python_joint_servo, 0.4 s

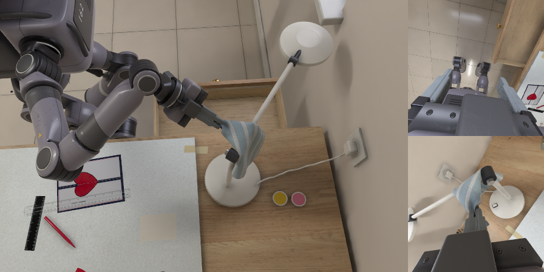R joints 112 72 -80 102 -112 85 -99, 516 -451 413, 71 -22 -67, -63 -64 -45, 2. L joints 141 -3 -109 57 144 -103 57, 403 -7 464, 0 0 -100, 0 -100 0, 94. Torso joints 204. Camera 472 -807 1186, 2 38 -92, 100 -6 -1
right.servo_j([1.950, 1.263, -1.395, 1.782, -1.947, 1.482, -1.727])
right.gripper.move(0.002)
left.servo_j([2.463, -0.045, -1.911, 0.997, 2.506, -1.791, 0.989])
left.gripper.move(0.094)
torso.move(0.204)

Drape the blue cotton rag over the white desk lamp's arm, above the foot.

right.servo_j([1.935, 1.267, -1.503, 1.734, -1.912, 1.407, -1.746])
right.gripper.move(0.000)
left.servo_j([2.464, -0.044, -1.910, 0.999, 2.506, -1.790, 0.990])
